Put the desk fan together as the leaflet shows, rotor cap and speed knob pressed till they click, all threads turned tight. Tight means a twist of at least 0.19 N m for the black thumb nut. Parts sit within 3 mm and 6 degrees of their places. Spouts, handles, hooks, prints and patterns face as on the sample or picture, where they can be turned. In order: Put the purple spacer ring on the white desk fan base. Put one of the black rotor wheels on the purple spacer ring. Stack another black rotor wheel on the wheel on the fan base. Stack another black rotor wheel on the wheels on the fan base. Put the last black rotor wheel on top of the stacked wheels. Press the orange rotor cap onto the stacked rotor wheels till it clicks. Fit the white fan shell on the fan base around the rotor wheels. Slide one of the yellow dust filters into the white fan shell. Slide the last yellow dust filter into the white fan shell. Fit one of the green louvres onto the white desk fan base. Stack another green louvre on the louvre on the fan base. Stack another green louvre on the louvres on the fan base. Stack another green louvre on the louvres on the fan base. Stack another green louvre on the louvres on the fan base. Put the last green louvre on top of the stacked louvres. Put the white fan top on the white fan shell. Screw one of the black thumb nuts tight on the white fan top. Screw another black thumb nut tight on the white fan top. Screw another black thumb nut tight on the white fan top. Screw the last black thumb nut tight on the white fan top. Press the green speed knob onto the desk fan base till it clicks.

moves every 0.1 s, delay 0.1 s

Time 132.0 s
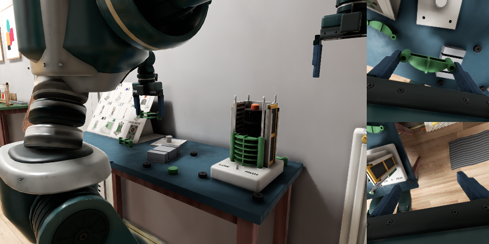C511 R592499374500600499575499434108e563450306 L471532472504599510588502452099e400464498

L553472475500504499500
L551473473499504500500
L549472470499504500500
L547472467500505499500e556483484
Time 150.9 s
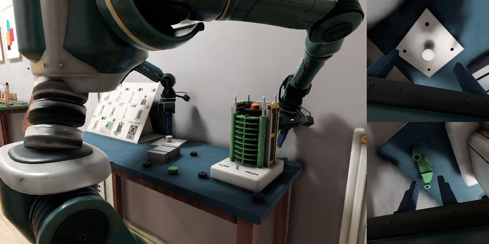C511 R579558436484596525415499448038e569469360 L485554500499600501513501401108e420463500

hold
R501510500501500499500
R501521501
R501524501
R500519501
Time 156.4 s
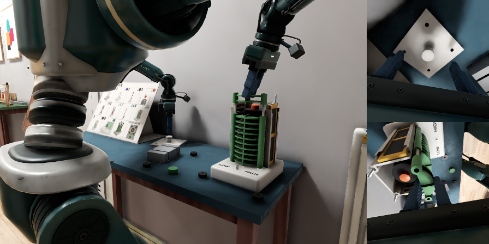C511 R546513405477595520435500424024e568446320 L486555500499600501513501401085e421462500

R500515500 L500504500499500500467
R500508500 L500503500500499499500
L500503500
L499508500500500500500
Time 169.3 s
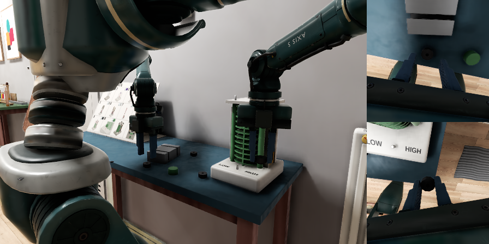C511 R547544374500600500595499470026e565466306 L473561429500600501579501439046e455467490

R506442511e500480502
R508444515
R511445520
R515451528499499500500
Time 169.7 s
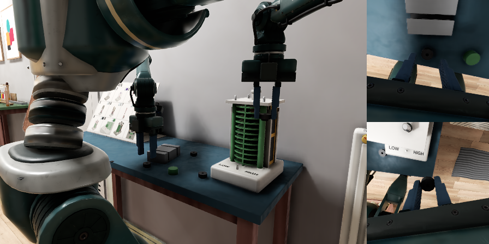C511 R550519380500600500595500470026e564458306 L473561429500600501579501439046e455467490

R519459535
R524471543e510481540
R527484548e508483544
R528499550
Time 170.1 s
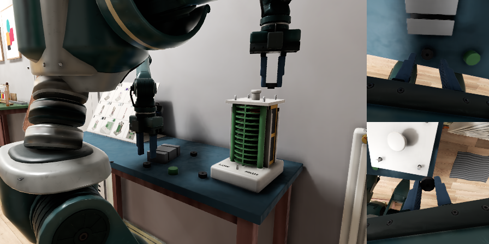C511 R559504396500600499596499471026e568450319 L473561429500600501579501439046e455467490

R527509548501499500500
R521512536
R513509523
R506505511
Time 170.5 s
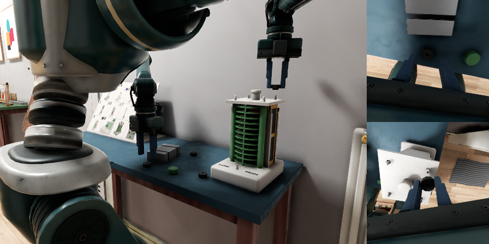C511 R569507413500600499596500472026e570449338 L473561429500600501579501439046e455467490

hold
hold
hold
R500502500500497500500
R500503500500492500500
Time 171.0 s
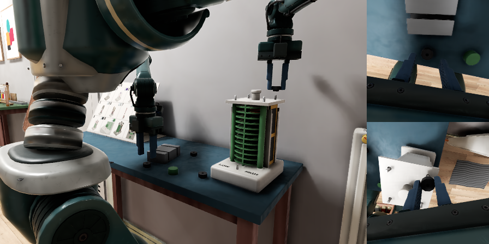C511 R570508415500600499596499472026e571449340 L473561429500600501579501439046e455467490

R500503500500488500500
R500503500500486500500
R500504500500489500500
R500505500
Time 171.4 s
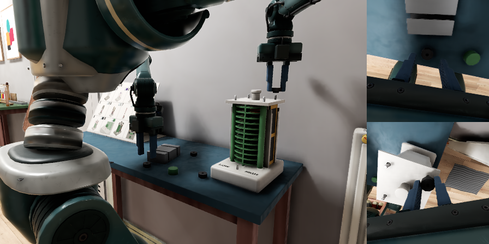C511 R570509415500600499599500487026e571450340 L473561429500600501579501439046e455467490

R500505500
R500506500
R500506500
R500506500
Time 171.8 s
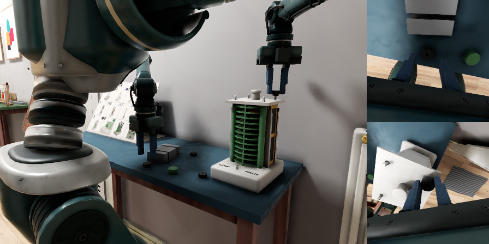C511 R570511415500600499600500491026e571451340 L473561429500600501579501439046e455467490

R500506500
R500505500
hold
R500504500
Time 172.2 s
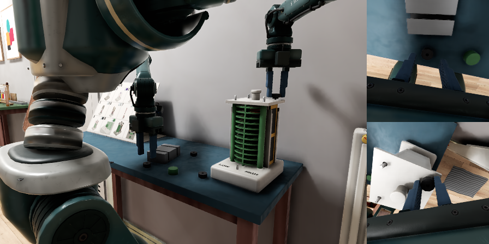C511 R570513415501600499600499491026e571452340 L473561429500600501579501439046e455467490

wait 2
R500503500500504500500
R500503500500521500500
R500502500500538500500
R500502500500545500500
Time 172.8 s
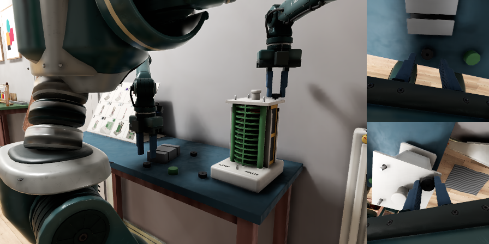C511 R570513415501600499598499479026e571452340 L473561429500600501579501439046e455467490

R500502500500547500500
R500502500500547500500
R500501500500548500500
R500501500500547500500
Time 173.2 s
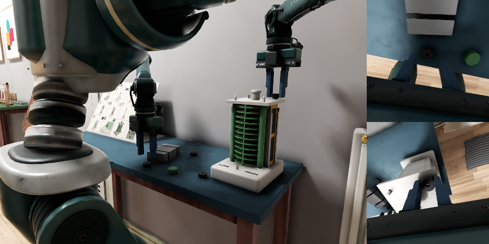C511 R570513415501600499563499422026e571452341 L473561429500600501579501439046e455467490

R500501500500548500500
R500501499500547500500
R500502499500547500500
R500502499500547500500
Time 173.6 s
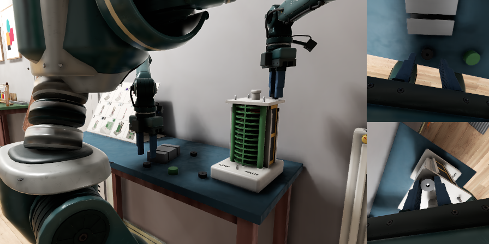C511 R570513415501600499499499400026e571452341 L473561429500600501579501439046e455467490

R500501499500547500500
R500502499500547500500
R500502499500547500500
R500501499500547500500
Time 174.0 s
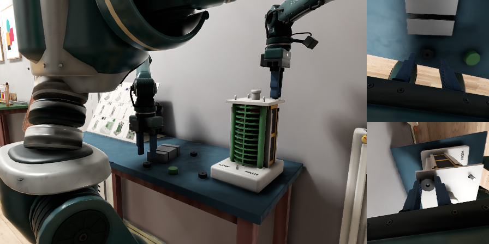C511 R570513415501600499436499423026e571452341 L473561429500600501579501439046e455467490

R500502499500547500500
R500502499500546500500
R500502499500547500500
R500502499500547500500
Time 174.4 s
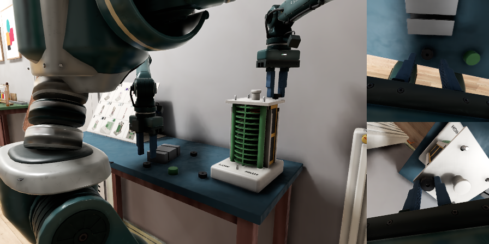C511 R570513415500600499402500482026e571451341 L473561429500600501579501439046e455467490

R500502499500547500500
R500501499500547500500
R500502499500547500500
R500502499500547500500
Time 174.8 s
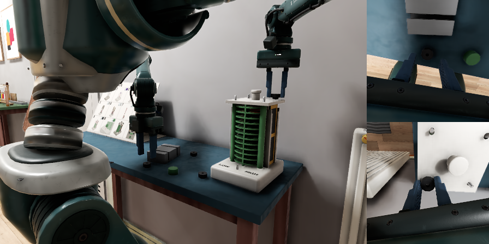C511 R570513415500600499413501549026e571451341 L473561429500600501579501439046e455467490

R500502499500547500500
R500502499500547500500
R499502499500547500500
R499502499500547500500
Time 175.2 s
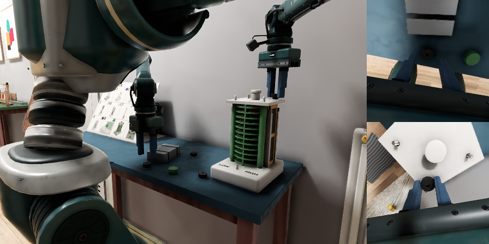C511 R570513415500600499464501593026e571451341 L473561429500600501579501439046e455467490

R499502499500546500500
R499502499500546500500
R499502499500547500500
R499502499500547500500
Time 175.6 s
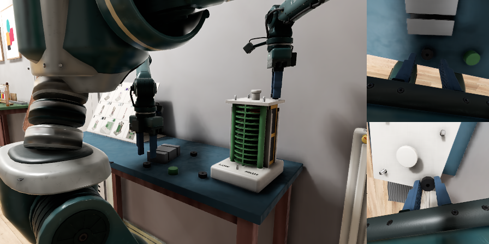C511 R570513415500600499532501595026e571450341 L473561429500600501579501439046e455467490

R499502500500547500500
R499501500500547500500
R500501500500546500500
R500501500500535500500
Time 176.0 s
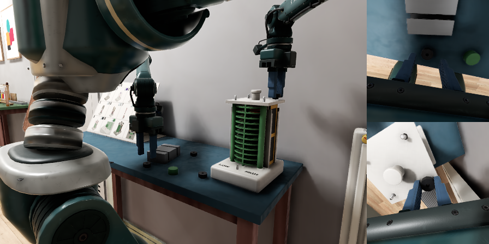C511 R570513415500600499585500553026e571450341 L473561429500600501579501439046e455467490

R500501500500517500500
hold
hold
R500501500500499500510
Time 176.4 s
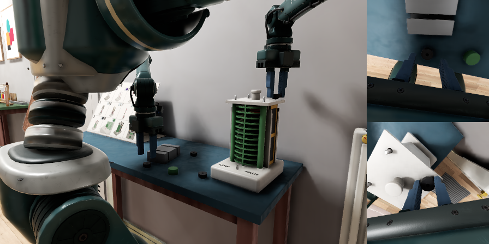C511 R570513415500600499597500523026e570449341 L473561429500600501579501439046e455467490

hold
hold
hold
R500500500500497500500
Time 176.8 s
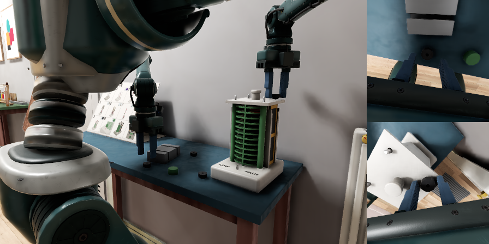C511 R570514415500600499597500524036e571449341 L473561429500600501579501439046e455467490

R500500500500484500500
R500500500500469500500
R500500499500455500500e500500500
R500500500500446500500
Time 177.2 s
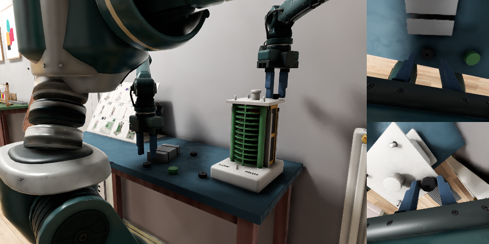C511 R570514415500600499589500546036e571450341 L473561429500600501579501439046e455467490

R500499500500442500500
R500500500500440500500
R500500499500440500500
R500500500500441500500e500500500
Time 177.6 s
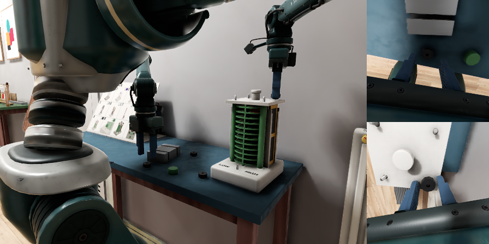C511 R570513415500600499526501597036e571451340 L473561429500600501579501439046e455467490

R500500500500441500500
R500500500500441500500
R500500500500440500500
R500500500500440500500
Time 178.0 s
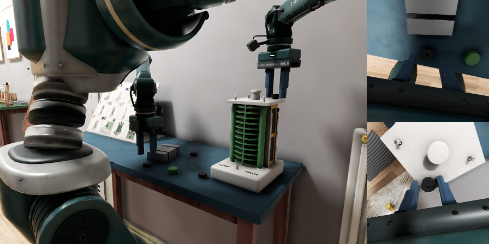C511 R570513414500600499443501582036e571452340 L473561429500600501579501439046e455467490

R500500500500440500500e500500500
R501500500500440500500
R501500500500441500500
R500501500500440500500
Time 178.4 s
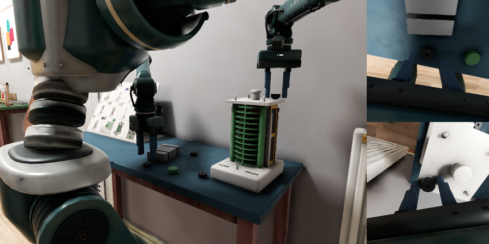C511 R570513415501600499400501508036e571453340 L473561429500600501579501439046e455467490

R500500500500441500500
R500500500500441500500e500500500
R500500500500440500500
R500500501500441500500
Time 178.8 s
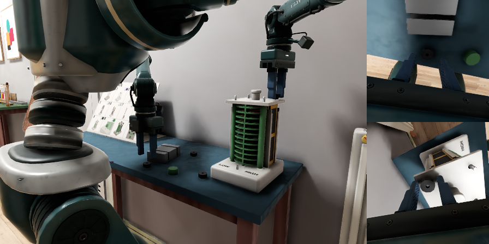C511 R570514414501600499430500428036e571455340 L473561429500600501579501439046e455467490

R500500500500441500500
R500500500500441500500
R500500500499440500500e500500501
R500500500499440500500
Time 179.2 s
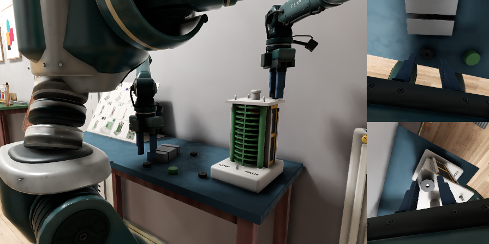C511 R570514415501600499510499401036e572456340 L473561429500600501579501439046e455467490

R500499501500441500500
R500500500500444500500
R500500500500460500500
R500501500500476500500e500499499
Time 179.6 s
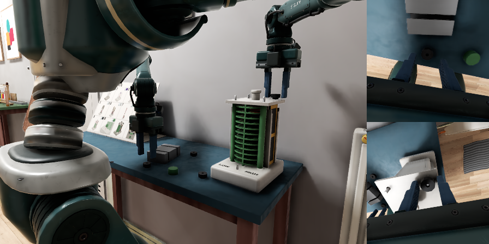C511 R570513415501600499582499443036e572457340 L473561429500600501579501439046e455467490

R500500500500489500500
hold
hold
R500500500500500500483
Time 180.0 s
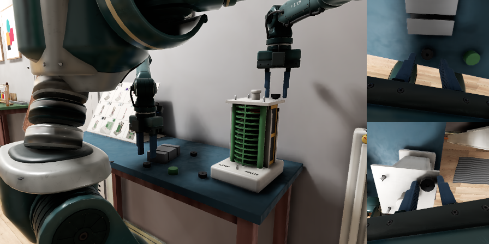C511 R570513415501600499593499462036e572457340 L473561429500600501579501439046e455467490

hold
hold
hold
hold
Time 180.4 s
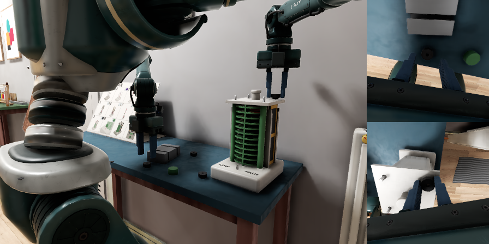C511 R570513415501600499593499462025e572457340 L473561429500600501579501439046e455467490

R500500500500500500492
hold
R500500500500514500500
R500500500500536500500
R500500500500550500500
R500500500500555500500e499495500
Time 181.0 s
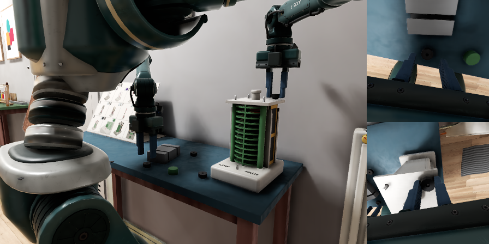C511 R570513415501600499575499434025e572457340 L473561429500600501579501439046e455467490

R501500500500554500500
R501500500500554500500
R501500499500555500500
R501500499500555500500
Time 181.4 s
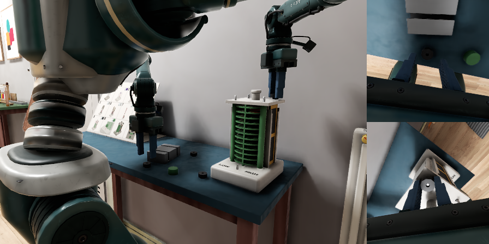C511 R570513415501600499504499400025e571455341 L473561429500600501579501439046e454467490

R501500499500555500500
R501500499500555500500 L500500500
R501500499500555500500e500496499
R500500499500555500500
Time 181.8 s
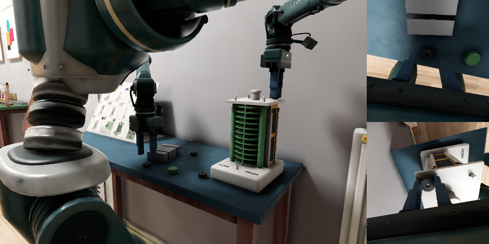C511 R570513415500600499431499428025e571455341 L473561429500600501579501439046e454467490

R500500499500555500500
R500500499500555500500
R500500499500555500500e499495499
R500500499500555499500
